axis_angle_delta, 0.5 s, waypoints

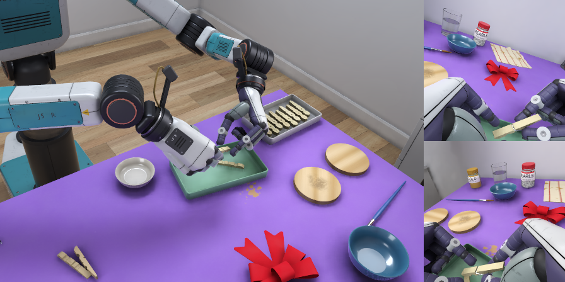R 650 162 836, -17 67 -72, 99 14 -11, 0, tips 15 40 122, 16 62 122, 7 33 70, -8 29 64, -17 31 56. L 642 209 828, 5 -84 -54, -98 -15 14, 7, tips 15 -30 122, 15 -67 123, 6 -36 85, -8 -29 76, -18 -32 68. Camera 1066 -221 1357, -56 51 -66, 61 79 9

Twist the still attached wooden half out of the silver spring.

right position: 0.0 0.0 0.0; thumb: 0.1 1.3 -0.5; index: 0.1 -1.1 -0.3; middle: 0.0 0.0 0.0; ring: 0.0 0.0 -0.1; little: 0.1 0.0 0.1
left position: 0.4 0.2 2.2; rotation: 0.99 0.12 -0.10 32.6; gripper: 0.7; thumb: 0.0 0.0 0.0; index: 0.0 0.0 0.0; middle: 0.0 0.0 0.0; ring: -0.1 -0.2 0.2; little: 0.0 -0.1 0.2
